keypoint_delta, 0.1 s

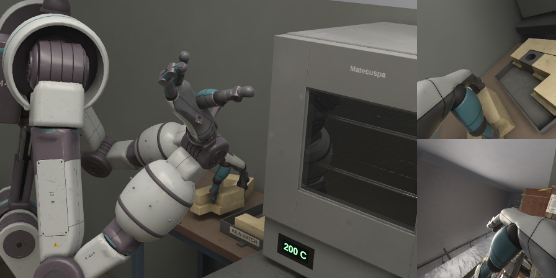R 19 232 1071, 50 -56 -67, -86 -43 -28, 119, tips 21 -14 152, 30 130 154, 6 130 155. L 86 755 1758, -8 99 12, -80 1 -61, 93, tips 22 -2 154, 30 -116 155, 6 -115 154. Base. Camera 1642, 1 31 95, 100 -3 0

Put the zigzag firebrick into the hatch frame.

R499500500t500500500i500500500m500500500 L499491499505500523496502484t501471499i499518500m500509499
